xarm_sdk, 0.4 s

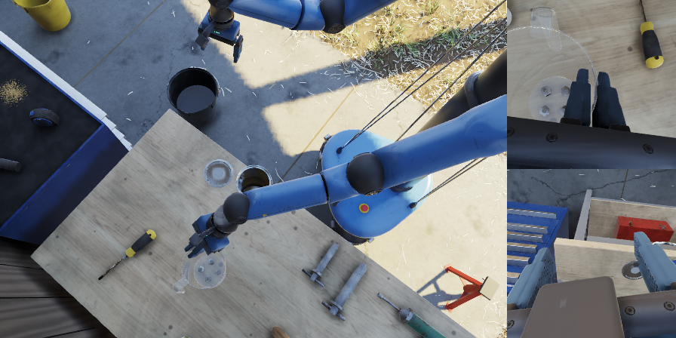R 679 -215 245, 10 3 -99, -87 48 -7, 94. L 819 344 136, 64 31 -71, 38 -92 -6, 10. Camera 660 480 1222, -3 -31 -95, -99 12 0
right.set_servo_cartesian([678.9, -214.8, 244.8, -176.0, 4.1, -118.6])
right.set_gripper_position(850)
left.set_servo_cartesian([819.0, 343.9, 135.7, -175.2, -44.7, 19.2])
left.set_gripper_position(90)

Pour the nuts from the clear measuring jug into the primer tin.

right.set_servo_cartesian([678.5, -214.8, 245.0, -175.9, 4.1, -118.6])
left.set_servo_cartesian([818.6, 343.0, 164.2, -175.2, -45.0, 19.1])
left.set_gripper_position(2)
